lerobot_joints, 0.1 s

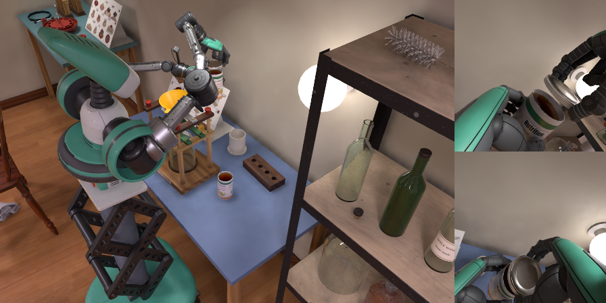R joints 117 -2 -85 65 72 -102 80, 525 81 1261, 0 -4 -100, 94 -33 1, 64, tips 15 8 124, 23 88 125, 6 87 125, -10 43 56, -22 42 51. L joints 56 63 -55 112 105 -19 54, 523 78 1175, 1 -98 -21, -100 -1 0, 58, tips 16 -14 124, 20 -87 127, 4 -87 126, -13 -86 121, -28 -86 110. Torso joints 324. Base. Camera -300 -1093 2045, 46 60 -66, 80 -60 1
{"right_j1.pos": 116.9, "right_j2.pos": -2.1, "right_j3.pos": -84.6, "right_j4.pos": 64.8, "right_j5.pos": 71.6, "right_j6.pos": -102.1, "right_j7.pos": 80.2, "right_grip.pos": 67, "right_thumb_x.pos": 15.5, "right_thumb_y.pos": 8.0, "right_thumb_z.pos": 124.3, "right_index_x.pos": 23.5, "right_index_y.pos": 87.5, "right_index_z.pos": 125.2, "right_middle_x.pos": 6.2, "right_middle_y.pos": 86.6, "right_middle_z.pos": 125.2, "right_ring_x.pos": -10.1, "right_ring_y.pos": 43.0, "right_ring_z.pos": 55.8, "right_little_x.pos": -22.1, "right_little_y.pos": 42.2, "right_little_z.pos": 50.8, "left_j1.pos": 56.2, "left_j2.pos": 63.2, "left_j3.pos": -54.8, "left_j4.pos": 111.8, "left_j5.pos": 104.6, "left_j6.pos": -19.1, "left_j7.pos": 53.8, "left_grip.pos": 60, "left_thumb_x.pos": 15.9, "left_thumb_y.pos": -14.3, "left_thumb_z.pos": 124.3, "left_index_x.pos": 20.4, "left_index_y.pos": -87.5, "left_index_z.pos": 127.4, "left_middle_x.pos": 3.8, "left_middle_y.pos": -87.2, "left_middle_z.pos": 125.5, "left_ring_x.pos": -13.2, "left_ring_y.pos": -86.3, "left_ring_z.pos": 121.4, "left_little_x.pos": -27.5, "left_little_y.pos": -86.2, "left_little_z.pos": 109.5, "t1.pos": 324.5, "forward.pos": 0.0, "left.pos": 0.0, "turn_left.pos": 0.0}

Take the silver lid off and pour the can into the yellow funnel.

{"right_j1.pos": 117.2, "right_j2.pos": -0.9, "right_j3.pos": -84.3, "right_j4.pos": 66.0, "right_j5.pos": 71.8, "right_j6.pos": -102.6, "right_j7.pos": 80.0, "right_grip.pos": 51, "right_thumb_x.pos": 16.4, "right_thumb_y.pos": 21.7, "right_thumb_z.pos": 123.4, "right_index_x.pos": 22.5, "right_index_y.pos": 80.0, "right_index_z.pos": 125.2, "right_middle_x.pos": 6.6, "right_middle_y.pos": 80.0, "right_middle_z.pos": 124.4, "right_ring_x.pos": -10.4, "right_ring_y.pos": 42.4, "right_ring_z.pos": 56.0, "right_little_x.pos": -21.5, "right_little_y.pos": 41.8, "right_little_z.pos": 51.1, "left_j1.pos": 56.3, "left_j2.pos": 63.3, "left_j3.pos": -54.9, "left_j4.pos": 112.0, "left_j5.pos": 104.4, "left_j6.pos": -19.1, "left_j7.pos": 54.0, "left_grip.pos": 45, "left_thumb_x.pos": 17.0, "left_thumb_y.pos": -41.9, "left_thumb_z.pos": 118.4, "left_index_x.pos": 20.6, "left_index_y.pos": -81.8, "left_index_z.pos": 127.6, "left_middle_x.pos": 4.6, "left_middle_y.pos": -70.8, "left_middle_z.pos": 123.3, "left_ring_x.pos": -12.5, "left_ring_y.pos": -82.8, "left_ring_z.pos": 121.3, "left_little_x.pos": -27.5, "left_little_y.pos": -86.3, "left_little_z.pos": 109.5, "t1.pos": 324.6, "forward.pos": 0.0, "left.pos": 0.0, "turn_left.pos": 0.0}
